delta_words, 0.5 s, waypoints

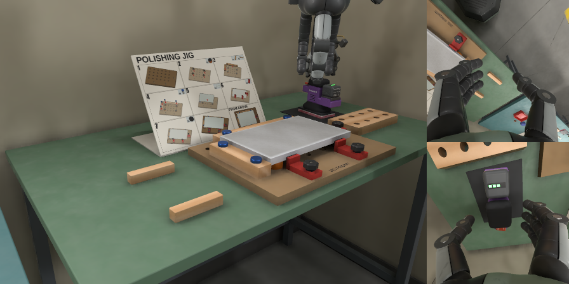R 411 240 1357, 0 100 0, -86 0 -50, 88, tips 0 -53 145, 23 52 147, 0 52 147, -23 52 147. L 172 101 607, 0 100 0, -20 0 -98, 54, tips 0 37 145, 23 -35 146, 0 -35 146, -23 -35 146. Base. Camera 405, 0 36 93, 100 0 0

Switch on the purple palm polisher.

R right 1 down 79 near 3 tipaway 0 open 1t500500500i500500500m500500500r500500500 L right 0 open 1t500501500i500499500m500500500r500500500 B500500500
